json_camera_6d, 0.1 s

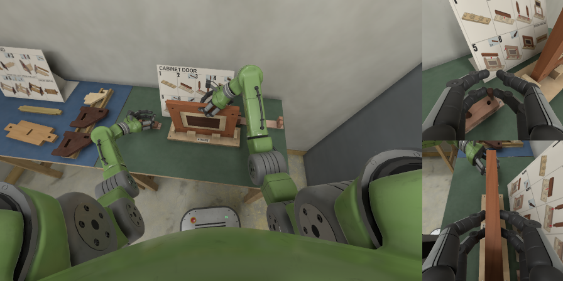R -32 -146 727, -65 28 71, 13 -88 46, 15, tips 18 -15 146, 18 16 146, -18 16 146, -18 -15 145. L -323 -129 871, 55 -44 70, 76 61 -22, 11, tips 19 13 147, 18 -13 147, -18 -17 146, -18 8 142. Base. Head -5 62. Camera 815, 0 -47 -88
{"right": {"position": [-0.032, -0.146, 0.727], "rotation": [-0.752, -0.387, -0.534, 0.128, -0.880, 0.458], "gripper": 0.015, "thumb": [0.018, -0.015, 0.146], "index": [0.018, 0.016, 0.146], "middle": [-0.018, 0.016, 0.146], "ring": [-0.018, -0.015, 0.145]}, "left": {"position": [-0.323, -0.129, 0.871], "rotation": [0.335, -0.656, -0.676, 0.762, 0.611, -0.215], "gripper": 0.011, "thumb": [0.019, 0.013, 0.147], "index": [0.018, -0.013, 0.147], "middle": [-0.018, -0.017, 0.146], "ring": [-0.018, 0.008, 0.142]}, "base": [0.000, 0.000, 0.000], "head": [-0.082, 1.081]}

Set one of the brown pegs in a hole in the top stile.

{"right": {"position": [-0.032, -0.145, 0.729], "rotation": [-0.754, -0.388, -0.530, 0.128, -0.878, 0.462], "gripper": 0.000, "thumb": [0.018, 0.018, 0.126], "index": [0.018, -0.029, 0.115], "middle": [-0.018, -0.029, 0.115], "ring": [-0.018, 0.027, 0.115]}, "left": {"position": [-0.308, -0.123, 0.852], "rotation": [0.395, -0.532, -0.749, 0.708, 0.696, -0.121], "gripper": 0.010, "thumb": [0.019, 0.013, 0.147], "index": [0.018, -0.013, 0.147], "middle": [-0.018, -0.009, 0.144], "ring": [-0.018, -0.001, 0.138]}, "base": [0.000, 0.000, 0.000], "head": [-0.082, 1.081]}
